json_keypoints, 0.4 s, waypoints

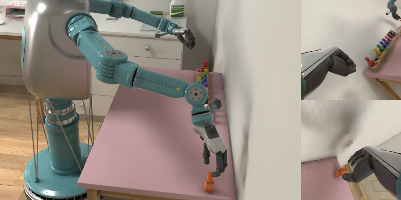R 361 -830 855, 0 0 -100, 7 -100 0, 39, tips 15 20 125, 22 74 126, 4 74 125. L 709 47 863, 31 -64 -71, -31 64 -71, 0, tips 14 -43 124, 21 -53 125, 4 -49 125. Base. Camera -112 -1529 1560, 31 81 -51, 94 -34 3
{"right": {"points": [361.2, -830.0, 974.5, 359.0, -801.1, 854.4, 363.3, -859.6, 854.6], "thumb": [14.7, 20.1, 124.5], "index": [21.6, 73.7, 125.5], "middle": [4.4, 73.7, 125.1]}, "left": {"points": [671.7, 123.7, 948.2, 705.6, 53.7, 856.2, 711.8, 41.0, 870.4], "thumb": [14.1, -42.9, 123.6], "index": [21.1, -52.7, 125.0], "middle": [4.0, -49.5, 125.0]}, "base": [0.0, 0.0, 0.000]}

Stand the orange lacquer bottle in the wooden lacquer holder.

{"right": {"points": [360.5, -831.9, 938.4, 358.2, -803.6, 818.1, 362.4, -862.1, 818.6], "thumb": [14.8, 20.2, 124.5], "middle": [4.5, 73.2, 125.0]}, "left": {"thumb": [13.2, -45.1, 122.7], "index": [20.6, -50.9, 124.3], "middle": [4.2, -48.8, 125.2]}, "base": [-0.1, -0.1, 0.000]}
